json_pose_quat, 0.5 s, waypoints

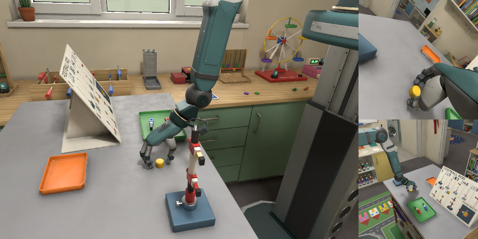R 600 -98 816, 0 0 -100, 98 -20 0, 37, tips 15 21 124, 24 73 126, 7 73 125. Base. Camera 809 459 1282, -39 -79 -47, -91 42 4
{"arm": {"position": [0.600, -0.098, 0.816], "rotation": [0.001, 0.776, 0.631, 0.000], "gripper": 0.037, "thumb": [0.015, 0.021, 0.124], "index": [0.024, 0.073, 0.126], "middle": [0.007, 0.073, 0.125]}, "base": [0.000, 0.000, 0.000]}

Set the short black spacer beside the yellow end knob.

{"arm": {"position": [0.600, -0.093, 0.871], "rotation": [0.001, 0.774, 0.633, 0.001], "gripper": 0.027, "thumb": [0.015, 0.025, 0.124], "index": [0.024, 0.069, 0.126], "middle": [0.006, 0.070, 0.125]}}
